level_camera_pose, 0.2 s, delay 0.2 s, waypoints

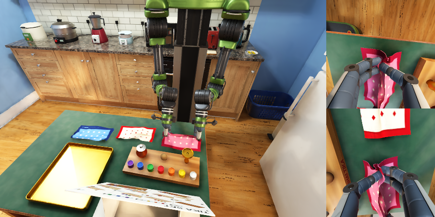R 19 681 609, 0 100 1, 16 -1 99, 0, tips 0 -5 141, 12 8 144, -12 8 144. L 188 683 588, 0 100 1, -14 1 -99, 0, tips 0 5 141, 12 -7 145, -12 -7 144. Base. Camera 1534, 0 63 78, 100 0 0
R505670402500600501516499599000t500500500i500500500m500500500 L547671397500600501486501401000t500500500i500500500m500500500 B500500500

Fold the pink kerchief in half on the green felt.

R505663408500600501516499599000t500517490i500485493m500485493 L548664402500600501486501401000t500483491i500516493m500516492
